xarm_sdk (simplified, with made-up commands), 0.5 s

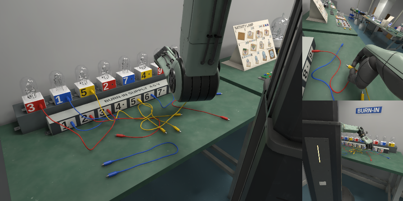R 189 -446 67, 12 -29 -95, -92 -39 0, 0, tips 23 43 128, 25 67 131, 8 54 75, -13 52 67. Base. Camera 9 427 554, 34 -79 -51, -92 -39 0
arm.set_servo_cartesian([189.0, -446.4, 67.1, 179.9, -18.3, -66.8])
arm.set_gripper_position(0)
arm.move_thumb(22.6, 43.2, 128.0)
arm.move_index(24.6, 66.6, 130.5)
arm.move_middle(8.4, 54.1, 75.1)
arm.move_ring(-13.4, 51.9, 66.9)
base.move(0.0, 0.0, 0.0)

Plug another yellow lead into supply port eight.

arm.set_servo_cartesian([217.6, -522.4, 45.7, 179.7, -17.8, -36.9])
arm.move_thumb(25.8, 62.3, 117.7)
arm.move_index(29.1, 48.0, 119.1)
arm.move_middle(8.4, 54.3, 75.2)
arm.move_ring(-13.4, 52.0, 66.8)
base.move(0.1, 0.0, 0.0)
